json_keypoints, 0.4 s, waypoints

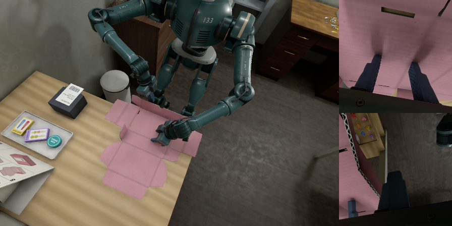R 424 -48 853, 1 33 -94, -100 -1 -1, 0. L 584 60 818, 2 -52 -86, 100 2 1, 44. Base. Camera 900 179 1632, -49 -12 -86, -43 90 12
{"right": {"points": [422.8, -88.0, 966.1, 433.6, -47.7, 853.2, 413.6, -48.0, 852.9]}, "left": {"points": [581.2, 121.6, 920.9, 615.8, 60.1, 818.7, 551.7, 59.0, 817.8]}, "base": [0.0, 0.0, 0.000]}

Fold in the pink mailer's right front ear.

{"right": {"points": [420.1, -101.8, 955.4, 430.0, -88.9, 836.1, 410.0, -89.2, 836.1]}, "left": {"points": [578.2, 120.8, 907.0, 613.0, 60.9, 803.8, 548.5, 59.9, 802.8]}, "base": [0.1, 0.1, 0.000]}
